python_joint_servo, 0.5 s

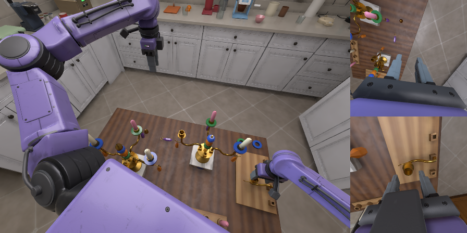R joints 63 62 91 117 -87 -93 72, 413 -246 146, 2 -6 -100, 25 -97 6, 51. L joints 132 58 60 88 -28 -120 -2, 521 359 472, 0 0 -100, 93 36 0, 35. Torso joints 825. Base. Head 29 54. Camera 114 35 811, 51 28 -81, 48 -88 0
right.servo_j([1.095, 1.088, 1.590, 2.045, -1.522, -1.627, 1.250])
right.gripper.move(0.051)
left.servo_j([2.299, 1.006, 1.046, 1.531, -0.492, -2.103, -0.034])
left.gripper.move(0.035)
torso.move(0.825)
base.move(0.000, 0.000, 0.000)
head.move(0.498, 0.948)

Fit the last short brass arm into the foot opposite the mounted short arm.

right.servo_j([1.062, 1.051, 1.560, 1.976, -1.582, -1.564, 1.216])
head.move(0.497, 0.948)
